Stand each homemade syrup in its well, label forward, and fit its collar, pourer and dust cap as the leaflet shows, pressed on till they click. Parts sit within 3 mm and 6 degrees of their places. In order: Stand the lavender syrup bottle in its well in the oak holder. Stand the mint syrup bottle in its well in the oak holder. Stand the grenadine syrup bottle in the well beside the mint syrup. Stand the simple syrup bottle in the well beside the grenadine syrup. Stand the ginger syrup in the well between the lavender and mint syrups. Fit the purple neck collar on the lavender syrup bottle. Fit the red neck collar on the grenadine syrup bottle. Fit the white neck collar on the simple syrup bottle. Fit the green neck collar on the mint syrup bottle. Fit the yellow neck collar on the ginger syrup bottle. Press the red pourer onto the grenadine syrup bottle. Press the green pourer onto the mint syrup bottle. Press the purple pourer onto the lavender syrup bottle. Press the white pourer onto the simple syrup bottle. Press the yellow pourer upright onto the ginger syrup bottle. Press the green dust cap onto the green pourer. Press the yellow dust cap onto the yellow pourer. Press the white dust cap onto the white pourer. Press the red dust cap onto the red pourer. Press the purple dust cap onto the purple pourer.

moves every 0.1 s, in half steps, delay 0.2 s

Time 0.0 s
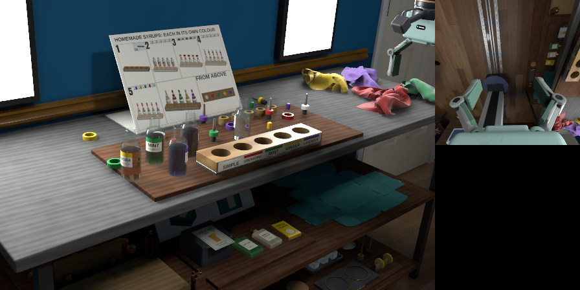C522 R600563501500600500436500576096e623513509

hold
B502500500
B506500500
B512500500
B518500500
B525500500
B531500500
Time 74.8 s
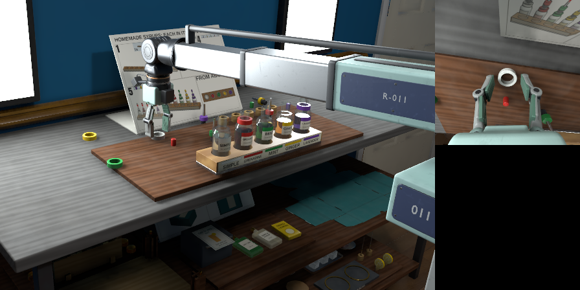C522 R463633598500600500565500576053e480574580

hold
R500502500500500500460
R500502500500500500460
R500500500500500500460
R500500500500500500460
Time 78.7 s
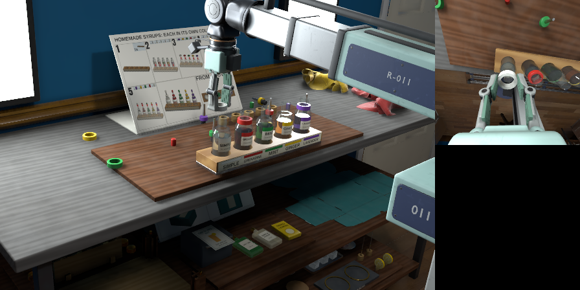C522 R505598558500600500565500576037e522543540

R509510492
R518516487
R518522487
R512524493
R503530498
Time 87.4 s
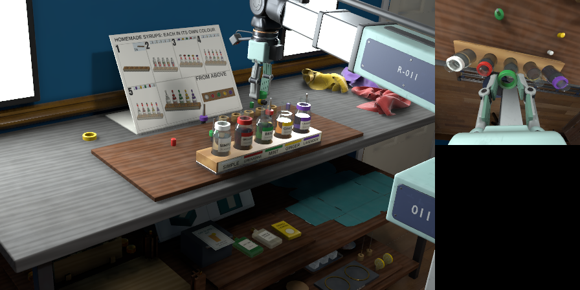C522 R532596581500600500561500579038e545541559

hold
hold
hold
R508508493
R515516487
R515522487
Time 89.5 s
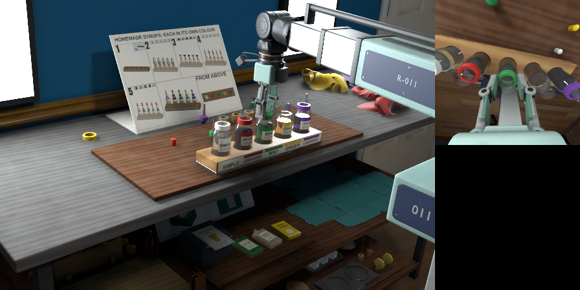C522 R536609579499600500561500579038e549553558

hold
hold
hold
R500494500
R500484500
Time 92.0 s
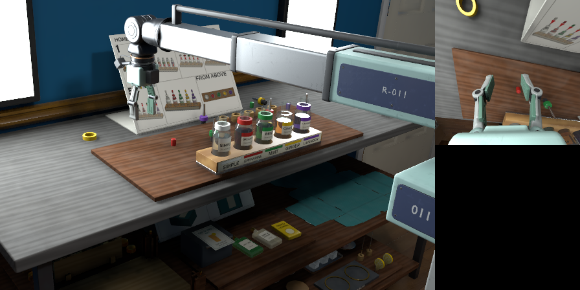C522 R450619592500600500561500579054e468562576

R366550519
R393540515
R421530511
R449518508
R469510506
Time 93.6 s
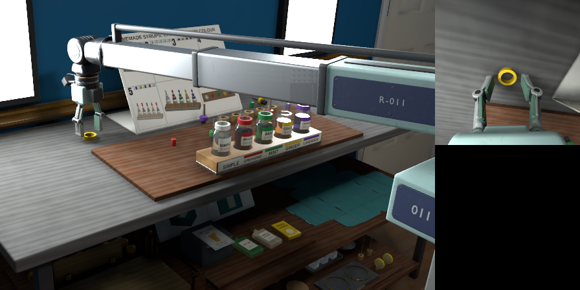C522 R414636597500600500562500579054e434576582

hold
R500502500500500500460
R500502500500500500460
R500502500500500500460
R500500500500500500462
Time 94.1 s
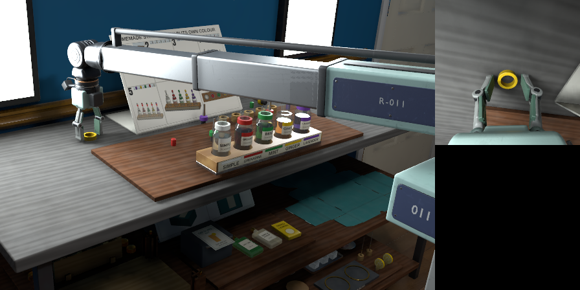C522 R414638597500600500562500579053e434578582

R500498500
R502490499
R506476499
R520456498
R534442499
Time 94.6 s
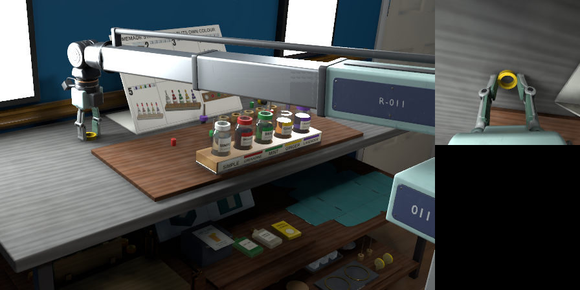C522 R414638597500600500562500579038e434578582

R541444499
R538456499
R527476498
hold
hold
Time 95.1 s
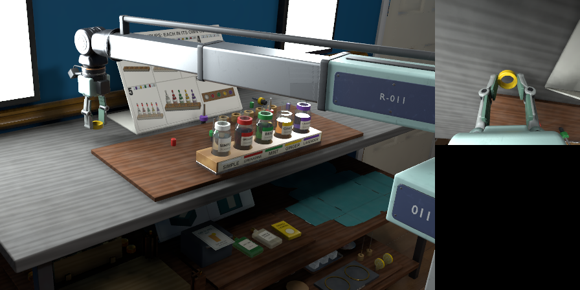C522 R420628597500600500562500579038e440570581

hold
hold
R516496500
R537490500
R575480498
R608472496
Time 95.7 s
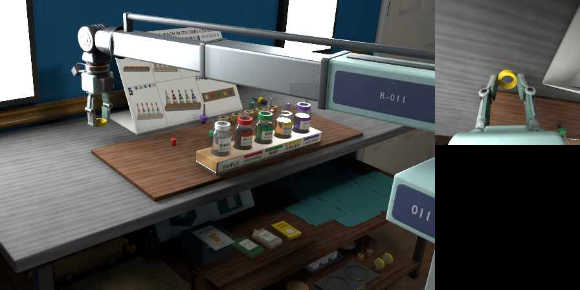C522 R422627597500600500562500579038e441568581

R638464495
R654460495
R661458495
R663460494
R664460493
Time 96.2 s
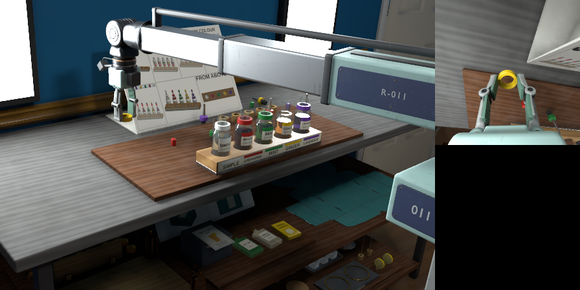C522 R444621597500600500562500579038e462563580

R665458495
R664458493
R664458493
R664460493
R664458496
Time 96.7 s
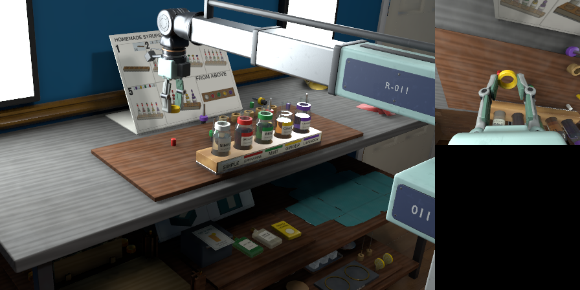C522 R477612595500600500562500579038e494556577

R664458496
R664458496
R664458493
R664458493
R658462495
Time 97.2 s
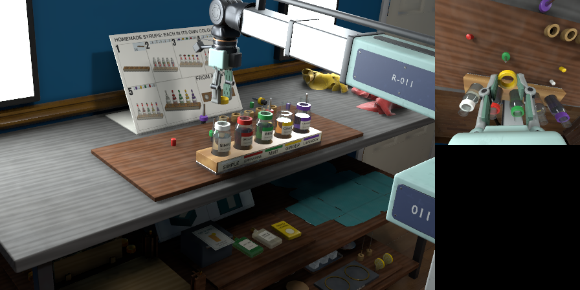C522 R510604594500600500562500579038e525548574

R647468494
R618480497
R588492496
R555506499
R530512499
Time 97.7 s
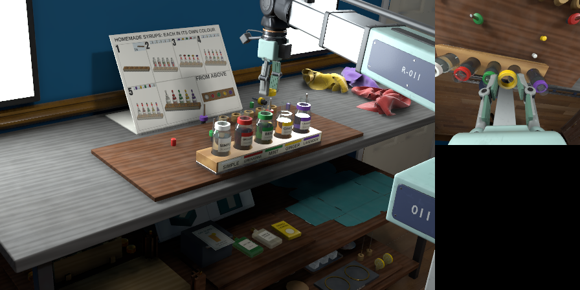C522 R543597593500600500562500579038e555542571

R513510499
hold
R503502501
hold
hold
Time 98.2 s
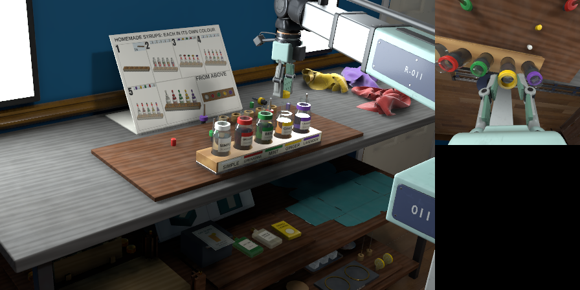C522 R548598593500600500562500579038e558543570

hold
R509508492
R515516487
R517522486
R508524491
R502528496
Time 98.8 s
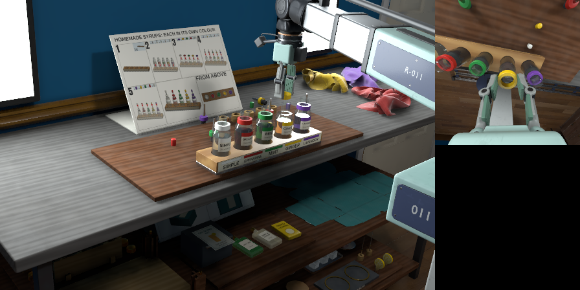C522 R550599592500600500562500579038e560544570

R500534500
R500536500
R500536500
R500532500
R500526500
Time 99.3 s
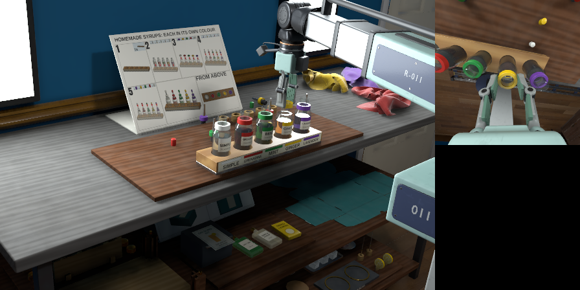C522 R551605591500600500562500579038e561549568

R500520500
R500514500
hold
hold
R500508500
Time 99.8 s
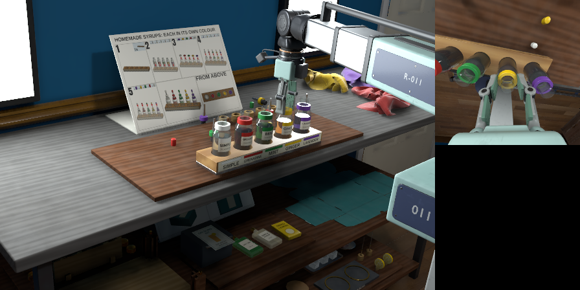C522 R551609591500600500562500579038e561553568

R500506500500500500516
R500504500
hold
hold
R500496500
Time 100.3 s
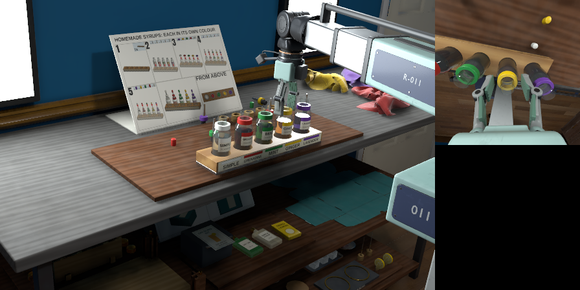C522 R551610591500600500562500579054e561554568

R500482500
R501464502
R499434514500504500500
R498418533500510500488
R496428574500514500500
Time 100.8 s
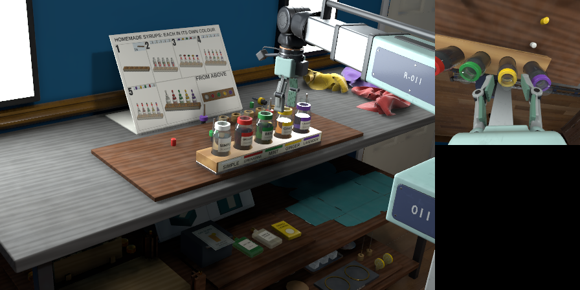C522 R551606591500600500562500579054e561551568

R493456612500518500500
R492496643500518500500
R491526657500520500500
R490548660500520500500
R489558658500520500500
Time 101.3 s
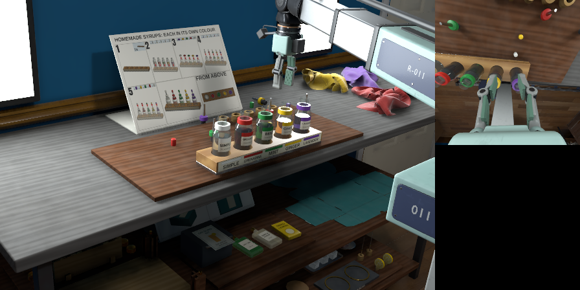C522 R550597610500600500570500572042e559541583

R490564651500518500500
R492564638500518500500
R494558610503514501500
R496548578503510501500
R498536545503508501500
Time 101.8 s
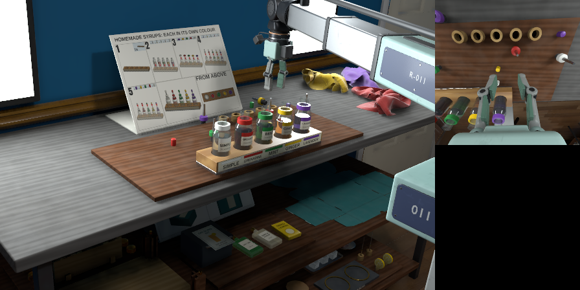C522 R548608640500600499579500562042e556551615

R500526523
hold
hold
R500502500
hold
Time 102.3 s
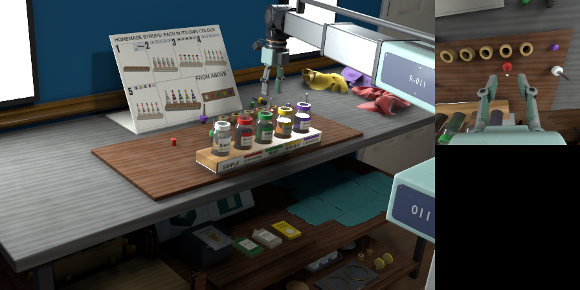C522 R547615649500600500581500558042e555558625

hold
R498514501
R498530501
R498554501
R500568500
R500568500
R500558500
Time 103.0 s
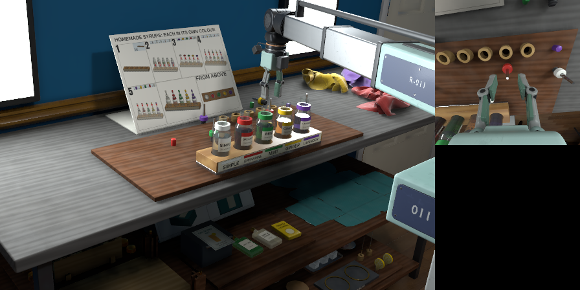C522 R547619649500600500581500558042e555561625

R500540500
R499528498
hold
R500506500
hold
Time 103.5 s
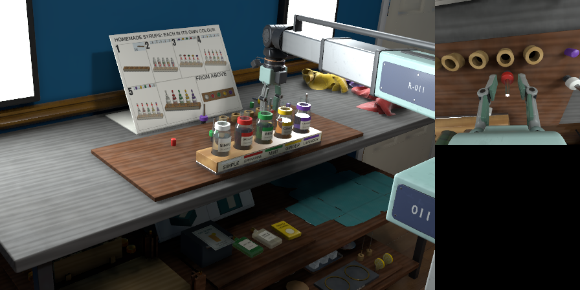C522 R547630649500600500581500558042e555571625

R500500500500500500460
R500500500
hold
hold
hold
hold
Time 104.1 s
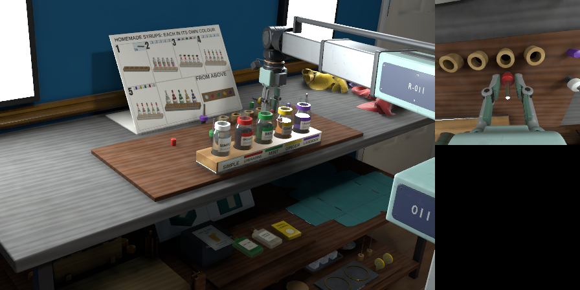C522 R547631648500600500581500558025e555572625

R500494500
R499484498
R497466490
R492446474
R488442463
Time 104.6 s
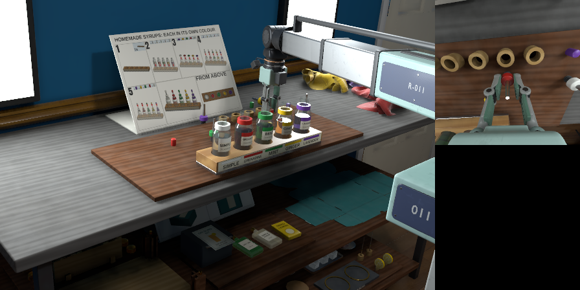C522 R547629648500600500581500558024e555571625

R488450459
R491468468
hold
R498494492
hold
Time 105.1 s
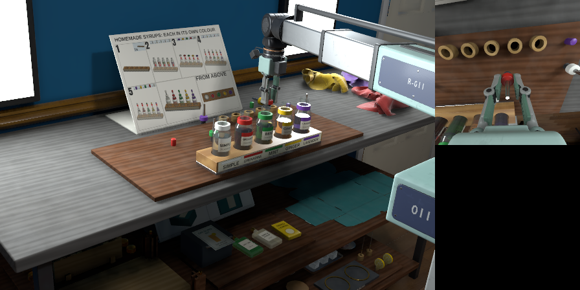C522 R545620642500600501581500558024e554562618

hold
hold
R495496487
R490488471
R480476440
R471464413
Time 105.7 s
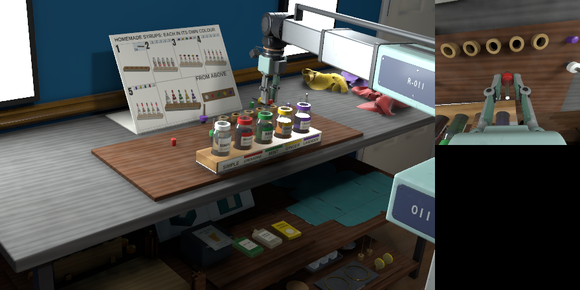C522 R545619641500600500581500558024e553562617

R463454387
R458446374
R455444365
R454444363
R453442361
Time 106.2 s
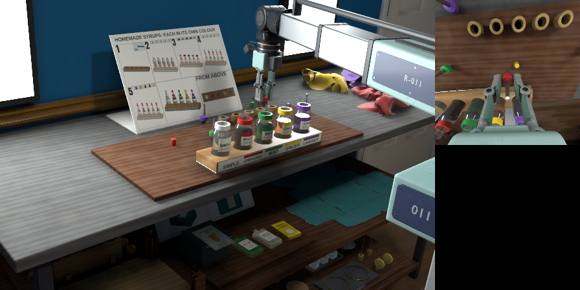C522 R538611621500600501581500558024e549555600

R454442360
R454442360
R455444362
R456450371
R460458382
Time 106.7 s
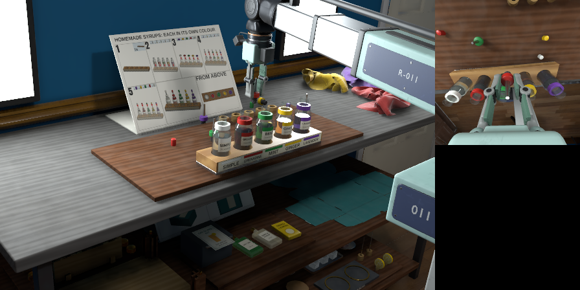C522 R529599593500600501581500558024e542545574

R470474407
R477486432
R485500458
R492508477
R496508489
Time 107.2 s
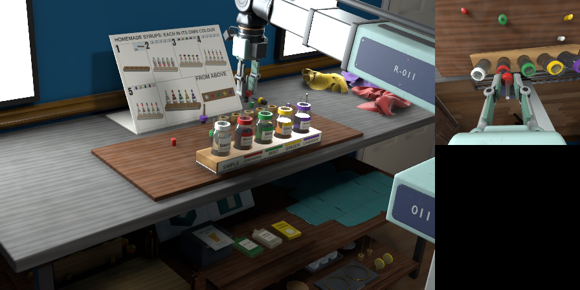C522 R522592572500600501581500558024e536539553

hold
hold
hold
R504510491
R506516483
R506522483
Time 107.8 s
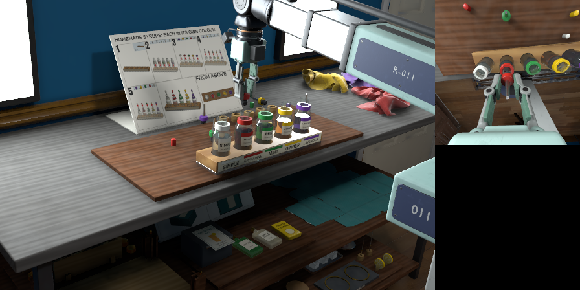C522 R521594570500600500581500558024e536540550

R503524489
R502526496
R500530500
R500528500
R500528500
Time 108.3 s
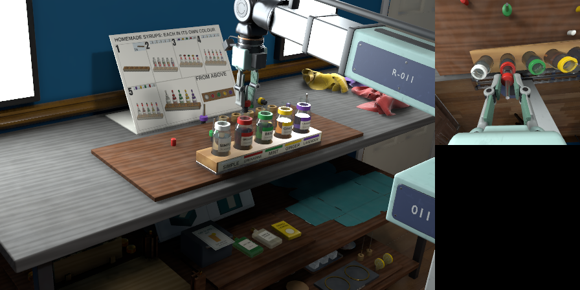C522 R522598568500600500581500558024e537543548

R500522500
R500520500
hold
R500514500
R500508500
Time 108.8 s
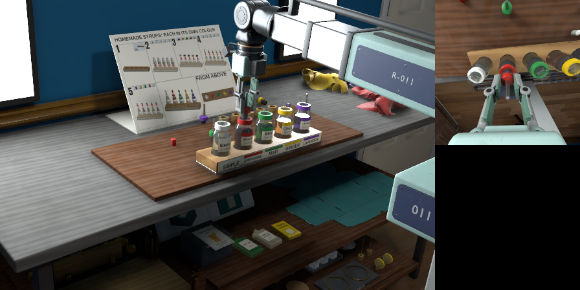C522 R522602568500600501581500558024e537547548

R500502500
R500498500
R500496500
R500494500
hold
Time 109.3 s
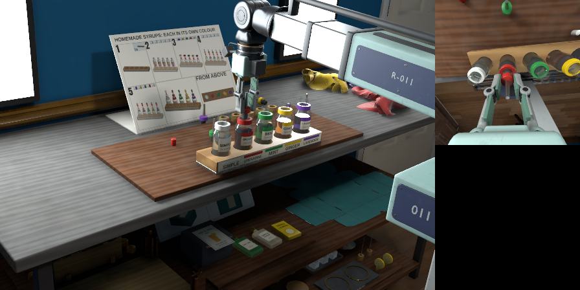C522 R522602568500600500581500558024e537547548

hold
hold
hold
R500502500
R500504500500500500517
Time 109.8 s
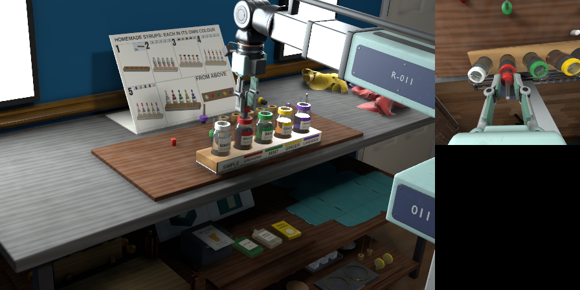C522 R522601568500600500581500558024e537546548

hold
hold
hold
hold
hold
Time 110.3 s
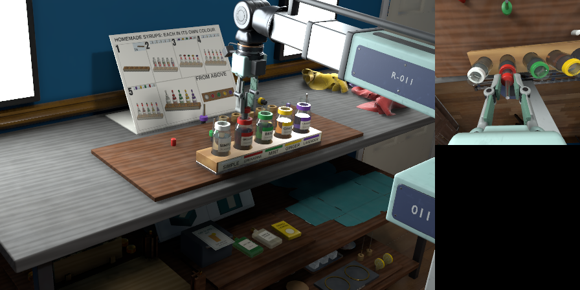C522 R522602568500600500581500558024e537547548

hold
hold
hold
R500488500
R500472500
R500450500
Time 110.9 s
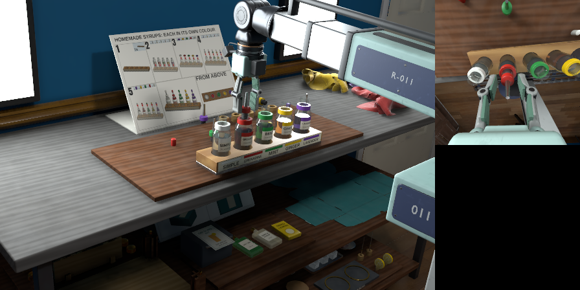C522 R522602568500600500581500558041e537547548

R498436501
R490446515
R479468533
R463510556
R449546575
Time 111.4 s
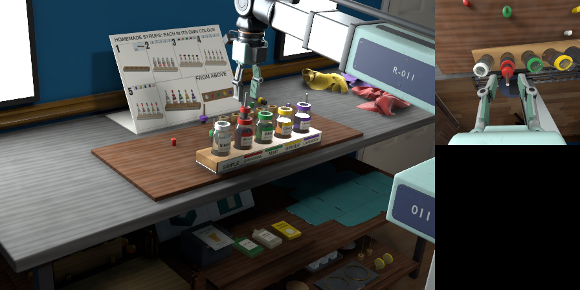C522 R522593568500600501581500558041e536539548

R439574590
R436588594
R441588589500498500500
R446582579
R459564561
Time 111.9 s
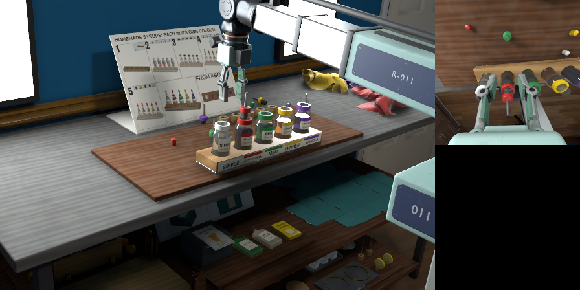C522 R512601583500600500581500558041e527546563

R469546543
R481528527
R488518519
hold
hold
